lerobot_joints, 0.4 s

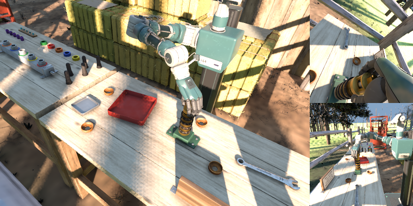R joints 108 26 -98 95 108 -52 -4, 519 97 184, 1 -1 -100, 31 95 0, 50, tips 16 14 125, 21 79 126, 4 79 126, -12 79 122, -28 81 110. Torso joints 585. Base. Camera 1125 300 731, -65 -40 -65, -56 83 5
{"j1.pos": 108.1, "j2.pos": 25.7, "j3.pos": -97.6, "j4.pos": 95.3, "j5.pos": 108.2, "j6.pos": -52.3, "j7.pos": -4.3, "grip.pos": 52, "thumb_x.pos": 15.5, "thumb_y.pos": 14.3, "thumb_z.pos": 124.6, "index_x.pos": 21.2, "index_y.pos": 78.8, "index_z.pos": 125.5, "middle_x.pos": 3.7, "middle_y.pos": 78.8, "middle_z.pos": 125.6, "ring_x.pos": -12.5, "ring_y.pos": 79.1, "ring_z.pos": 121.9, "little_x.pos": -27.6, "little_y.pos": 81.1, "little_z.pos": 109.5, "t1.pos": 584.7, "forward.pos": 0.0, "left.pos": 0.0, "turn_left.pos": 0.0}

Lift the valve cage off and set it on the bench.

{"j1.pos": 122.1, "j2.pos": 20.1, "j3.pos": -110.5, "j4.pos": 104.9, "j5.pos": 85.0, "j6.pos": -51.9, "j7.pos": 59.3, "grip.pos": 51, "thumb_x.pos": 14.5, "thumb_y.pos": 15.2, "thumb_z.pos": 124.6, "index_x.pos": 20.7, "index_y.pos": 78.7, "index_z.pos": 125.6, "middle_x.pos": 3.8, "middle_y.pos": 78.5, "middle_z.pos": 125.6, "ring_x.pos": -12.4, "ring_y.pos": 79.5, "ring_z.pos": 121.9, "little_x.pos": -27.5, "little_y.pos": 81.4, "little_z.pos": 109.5, "t1.pos": 583.3, "forward.pos": 0.0, "left.pos": 0.0, "turn_left.pos": 0.0}
